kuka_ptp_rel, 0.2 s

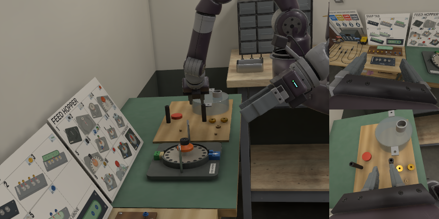R joints 16 18 68 79 -76 42 -23, 337 -417 116, -13 -63 -76, -98 22 -2, 32. L joints 52 -6 38 123 102 52 13, 400 349 338, 85 -15 -50, -29 -93 -23, 94. Torso joints 784. Base. Camera 699 1215 678, -13 -93 -33, -98 18 -10

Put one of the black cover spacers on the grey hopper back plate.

R: PTP_REL {A1 4.20, A2 1.51, A3 -1.86, A4 -0.72, A5 3.62, A6 2.46, A7 -0.60}
